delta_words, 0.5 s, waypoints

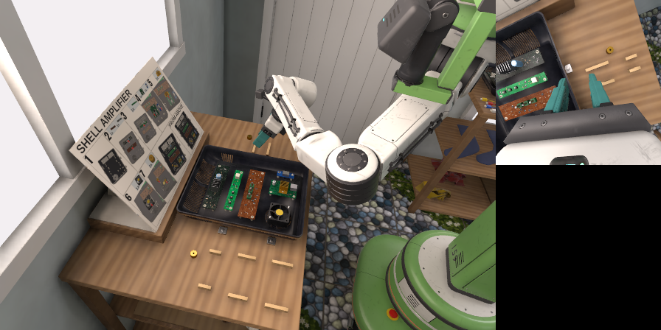R 87 678 768, -39 91 16, 38 0 92, 40. Base. Camera 778, 5 72 69, 100 -7 0

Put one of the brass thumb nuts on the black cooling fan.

R left 23 down 15 away 108 cw 4 tipright 1 B500500500
